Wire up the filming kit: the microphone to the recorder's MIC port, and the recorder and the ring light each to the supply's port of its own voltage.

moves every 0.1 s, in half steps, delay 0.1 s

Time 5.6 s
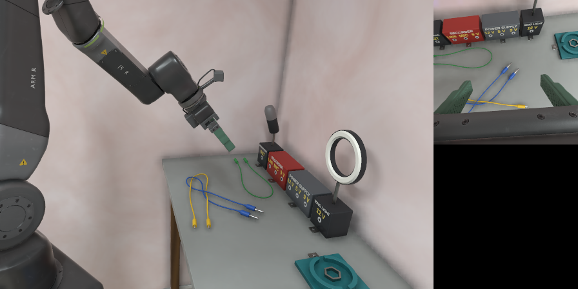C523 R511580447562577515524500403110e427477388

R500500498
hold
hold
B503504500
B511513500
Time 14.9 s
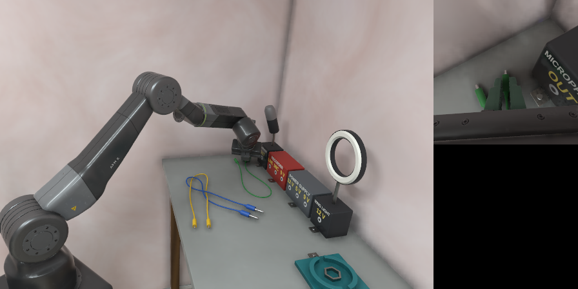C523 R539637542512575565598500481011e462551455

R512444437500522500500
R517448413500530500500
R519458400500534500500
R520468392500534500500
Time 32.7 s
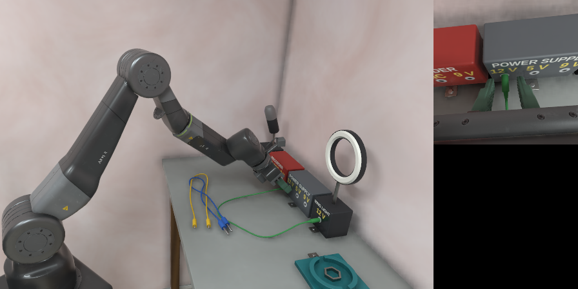C523 R565631476568571518525500403036e459536435

R492492497
R484482496
R467466492500506500500
R443452487500518500500
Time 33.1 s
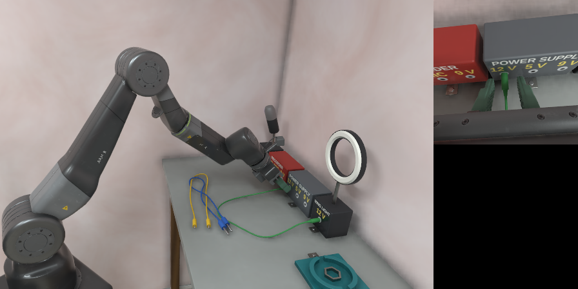C523 R563629475568571517525500403036e455533433

R425450485500534500500
R415456483500550502500
R411466483500558502500
R411476485500562502500
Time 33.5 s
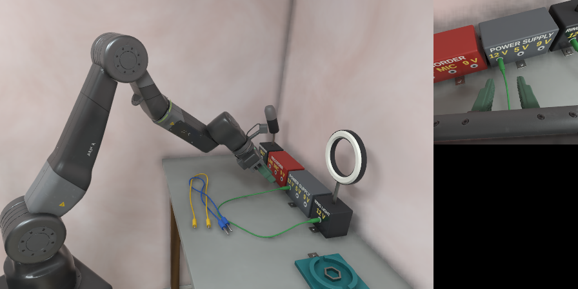C523 R546619472570572497495500400036e442525433

R411484485500564502500
R411488487500566504500
R411496485500566504478
R413504487500566502500
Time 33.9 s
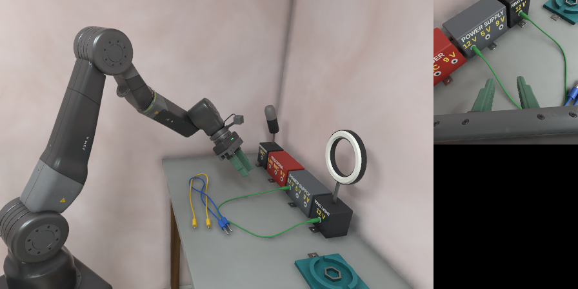C523 R527616470559573465449500414036e435525439

R415514487502566502500
R419524486502564502500
R434530484502558502500
R452538484502548502500
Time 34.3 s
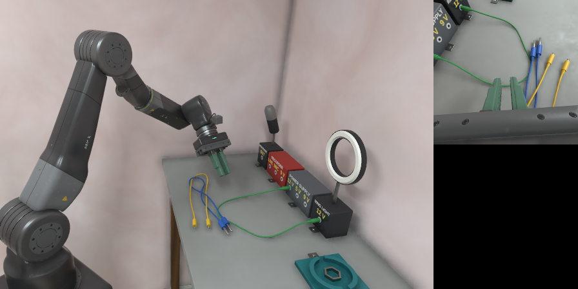C523 R509619467536574443415501447014e435528446

R471538486500534502500
R485530488500516502500
R495518491500506502500
hold
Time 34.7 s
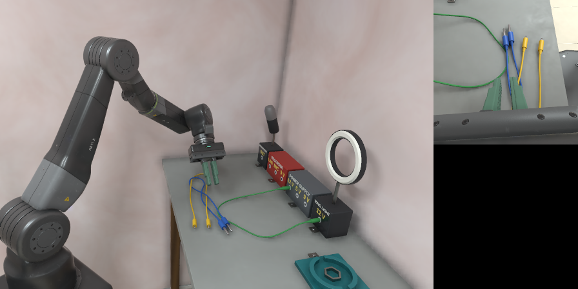C523 R504627465523574437406500466014e437531449

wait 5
R500500498
hold
hold
hold
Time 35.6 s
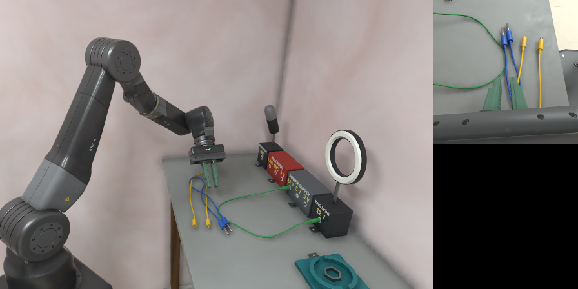C523 R504627464522574436406499467014e438531449

R499508494
R502518486502498500500
R504528480
R505536478500496500500
R502536482
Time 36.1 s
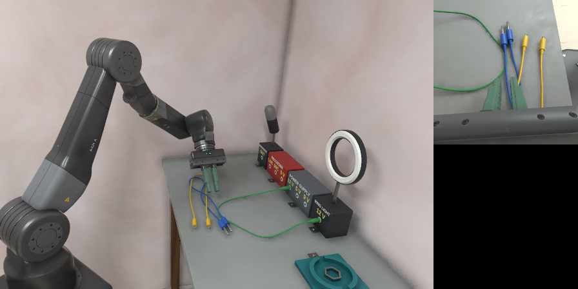C523 R505632461523574437406499466014e440532449

R501528488
R501518492
R500512496
hold
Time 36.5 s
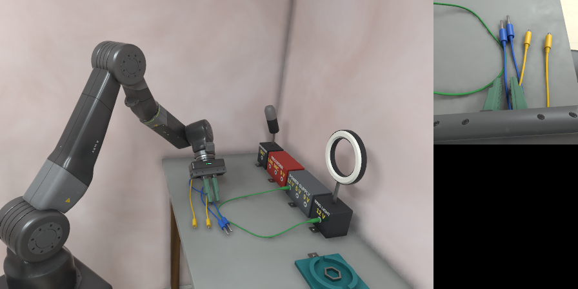C523 R505638459523574437407499465014e441534451

hold
R498498498500500498486
hold
hold
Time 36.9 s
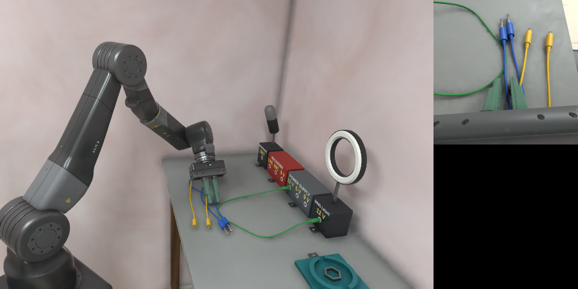C523 R506639459524574437407500464014e441534451

hold
hold
hold
R498488500
R498476498
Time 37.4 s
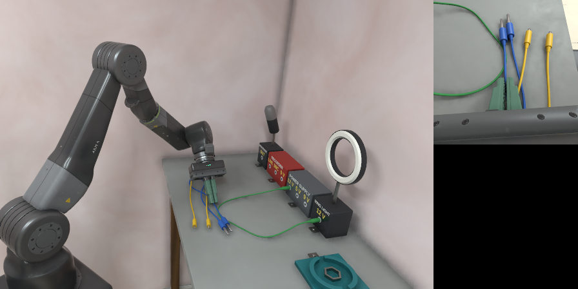C523 R505638459524574437407500465003e441533450

R498454498
R500436500
R503424506500494500500
R509420511500488500500
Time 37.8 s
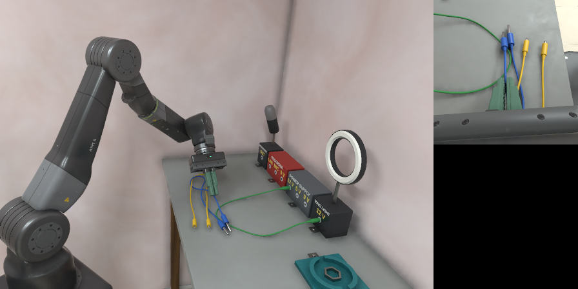C523 R506627459524574438407500464003e437529445

R516424520500478500500
R520432531500466500500
R525442541500458500500
R530454548500456500500
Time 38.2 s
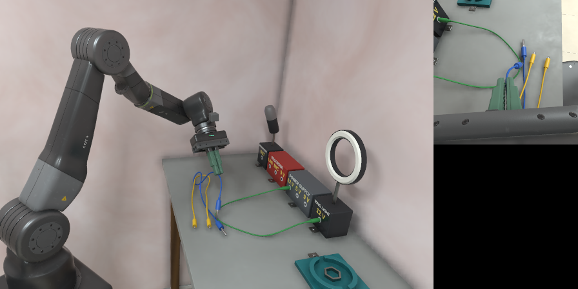C523 R510611465536575444416500445003e431524440

R536468553500454500500
R539476557500454500500
R541478560502456500500
R545482562502458500500
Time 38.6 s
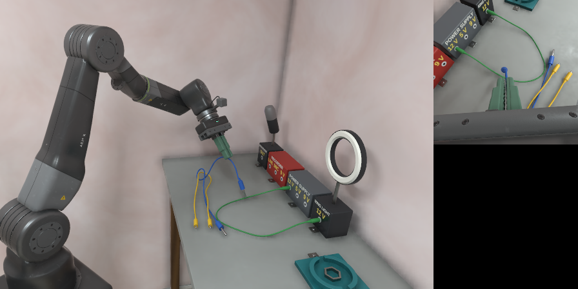C523 R518605477553575460440499420003e431524440

R542496564502462500500
R534514563500466500500
R510538552500478500500
R481558538
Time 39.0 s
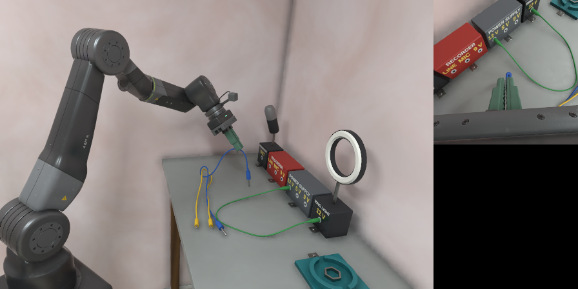C523 R527606491561575475464499407003e434528445

R458562527
R445558517
R446558511
R452562510
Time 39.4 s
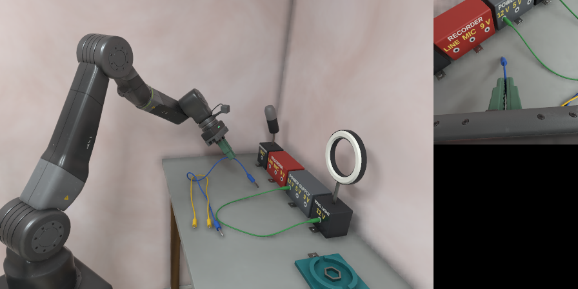C523 R518619497562575476465499406003e432530450

R465562510
R475554507502500500500
R483544504
R490534501
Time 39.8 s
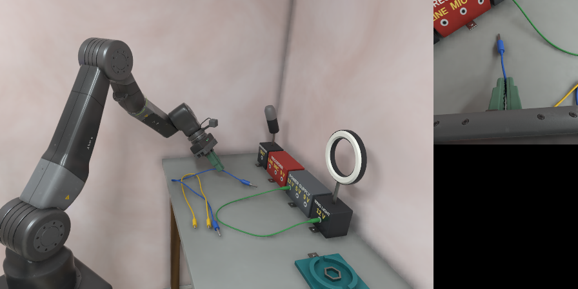C523 R511633500562575477465500406003e432533455

R494524499
R496514500
R498504500
hold
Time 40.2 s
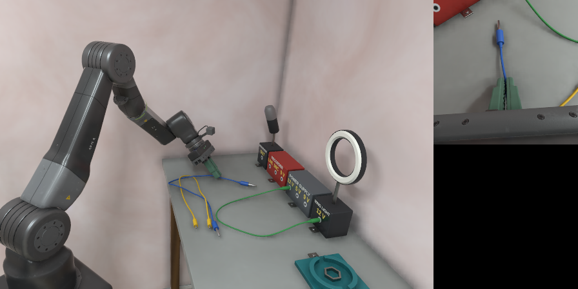C523 R510637500562575477465500406003e433535457

hold
R500498498500500500533
hold
hold
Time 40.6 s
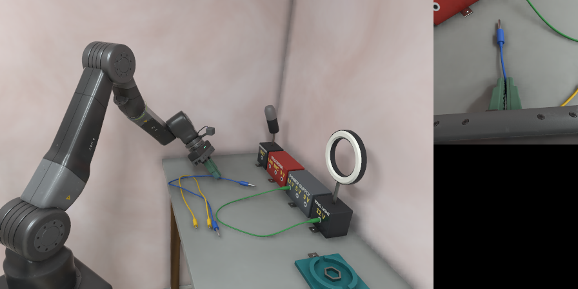C523 R510637500562575477465500406003e433535457

hold
hold
hold
R500492498
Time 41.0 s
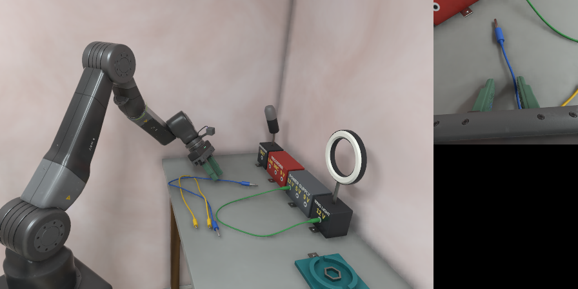C523 R510637500562575477465500406036e433535457

R504480499
R519468494500500498500
R542458487499500496500
R559462481497500494500
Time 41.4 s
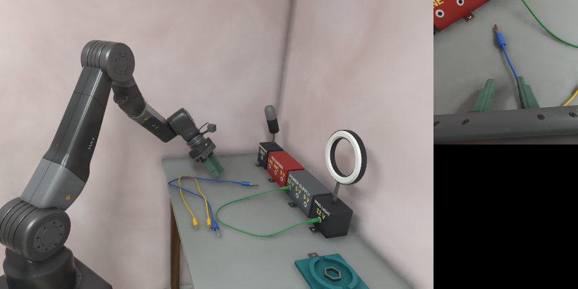C523 R513632499562575477465500406036e434533454

R561474481
R548486486499500496500
R532492490
R517496494
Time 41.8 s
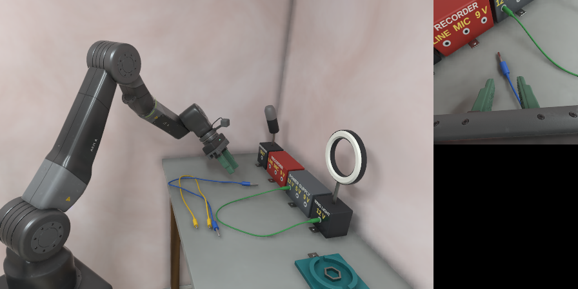C523 R525628496565572475465499406036e438534453

R506498497
hold
hold
hold
hold
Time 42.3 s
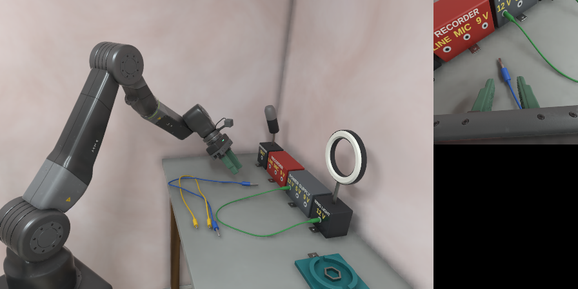C523 R527627495565572475465499406036e439534453

R504504497500494500500
R511512493500488500500
R517518490500480500500
R519522490500472500500
R517522490502472500500
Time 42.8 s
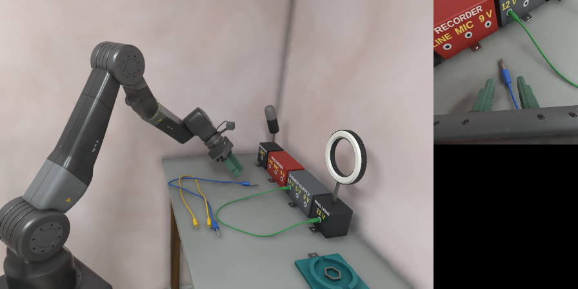C523 R530631494567572483476499403036e441534450

R515522494502474500500
R513524496500482500500
R513526496
R508520497
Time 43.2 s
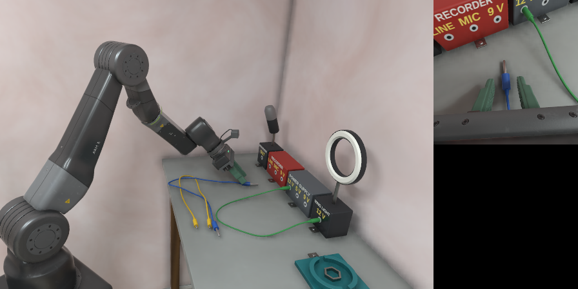C523 R533636493569572494492499400036e445534449

R504510499
R500502498
hold
hold
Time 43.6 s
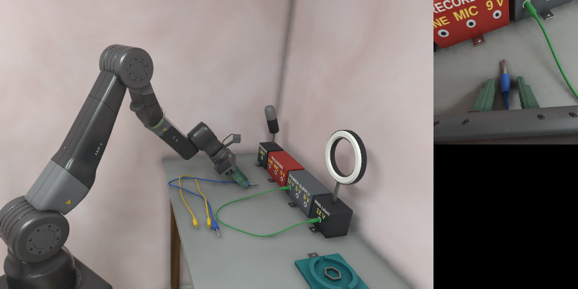C523 R534639493569572494492499400036e446535449

R498498500500500500464
hold
hold
hold
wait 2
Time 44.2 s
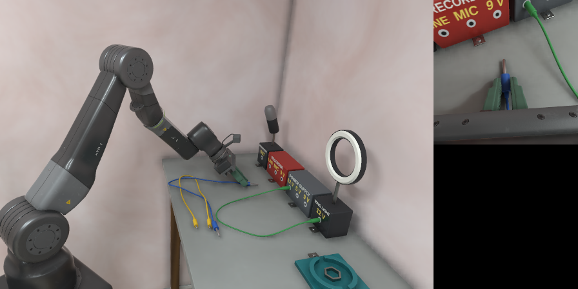C523 R534639493569572494492499400014e446535449

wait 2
R500486500
R500472502
R496450516500494500500
R494434535500488500500
R488438561500482500500
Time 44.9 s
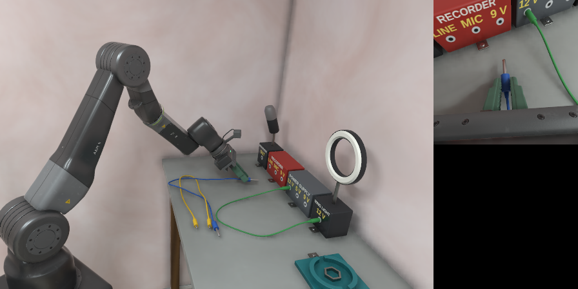C523 R534631495569572496495499400014e442532447

R484456583500476500500
R486480593500474500500
R492500596502474500500
R505520589502476500500
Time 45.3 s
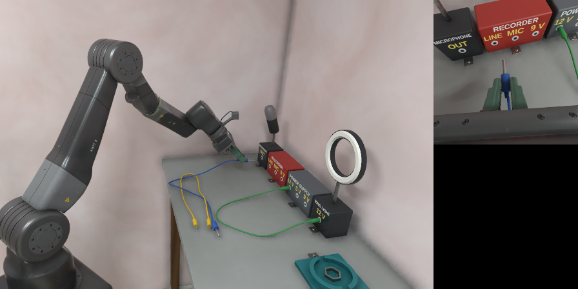C523 R532624514568573509513499401014e440534453

R519532577500480500500
R529532556500488498500
R532526534
R528514516502498500500
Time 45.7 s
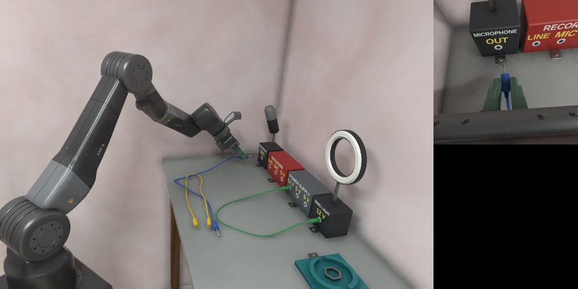C523 R537630529567572517525499403014e445543461

R519506506
hold
hold
hold
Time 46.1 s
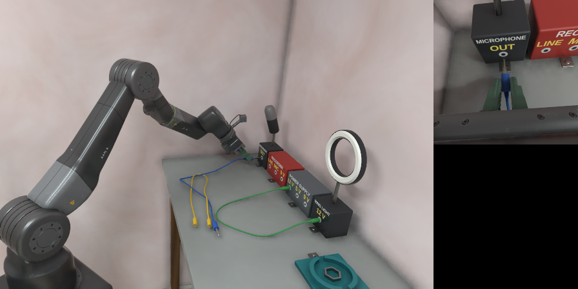C523 R540632531567572518526500403014e447545462

hold
R500498498
R504498500
R508498503
R510498503
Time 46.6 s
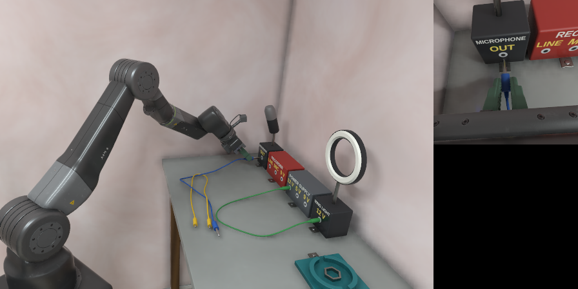C523 R541632531567572518526500403014e447546462

R510498501
R510498501
R508498501
R508498501
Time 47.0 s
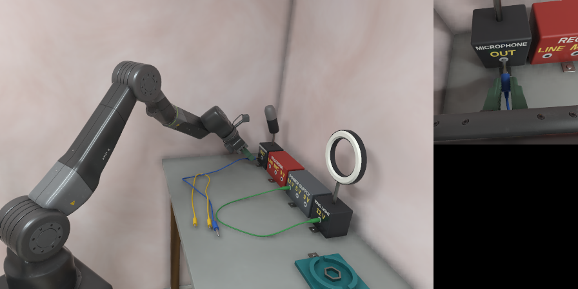C523 R543632532567572518525500403014e449547463

R510498501
R512498501
R510500501
R510500501
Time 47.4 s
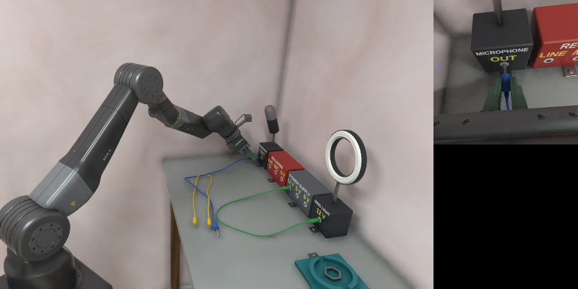C523 R546632532567572518526500403014e450548464

R512498503
R514498504
R514500502
R514500502
